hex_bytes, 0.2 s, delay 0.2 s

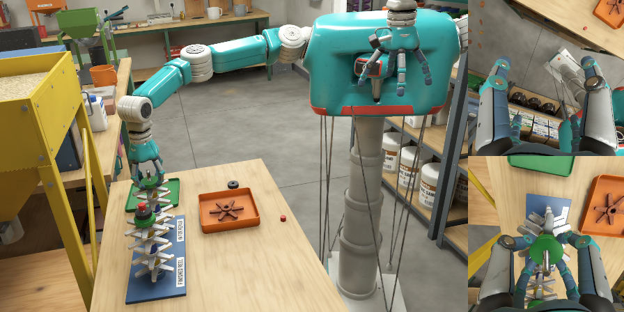R -283 551 962, 0 100 -1, 86 0 -51, 46, tips 0 -30 123, 31 0 123, 0 30 123, -29 0 123. L 351 292 893, 0 100 0, -98 0 17, 126, tips 0 73 123, 73 0 123, 0 -73 123, -73 0 123. Base. Camera 1597, -4 46 89, 100 8 0

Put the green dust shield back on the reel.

8008008008008008007C28007B17FF8488008008008488007A38007FF800800800800800800000800800800800800800800800800800800800800800800
